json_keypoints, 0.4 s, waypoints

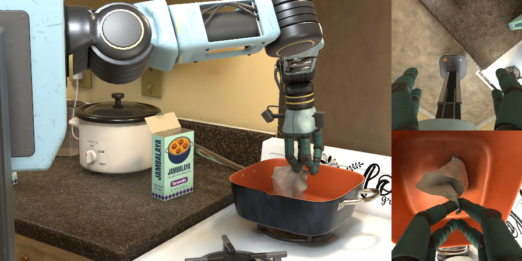R 381 -660 111, -1 -15 -99, 70 -71 10, 0, tips 19 -2 129, 19 7 133, -19 5 131, -19 -5 131. L 409 -59 407, 0 0 -100, 0 -100 0, 112, tips 19 66 131, 19 -66 131, -19 -66 131, -19 66 131. Camera -814 -165 496, 95 -20 -24, -20 -98 2
{"right": {"points": [383.0, -641.8, 229.7, 374.5, -652.7, 110.1, 388.5, -666.9, 112.1], "thumb": [18.7, -1.9, 129.3], "index": [18.6, 7.3, 133.0], "middle": [-18.6, 4.9, 131.4], "ring": [-18.6, -4.9, 131.4]}, "left": {"points": [409.4, -58.7, 526.7, 409.1, -124.4, 406.6, 409.0, 7.3, 406.8], "thumb": [18.6, 66.1, 131.0], "index": [18.6, -66.1, 131.0], "middle": [-18.6, -66.2, 131.0], "ring": [-18.6, 66.2, 131.0]}}

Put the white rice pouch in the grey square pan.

{"right": {"points": [343.7, -627.9, 187.2, 333.2, -632.6, 67.3, 346.9, -647.0, 68.4], "thumb": [18.2, 16.6, 117.9], "index": [18.6, -28.0, 108.1], "middle": [-18.6, -26.3, 109.7], "ring": [-18.6, 26.3, 109.7]}, "left": {"points": [407.9, -58.9, 526.9, 407.8, -124.7, 406.8, 407.6, 7.0, 407.0]}}
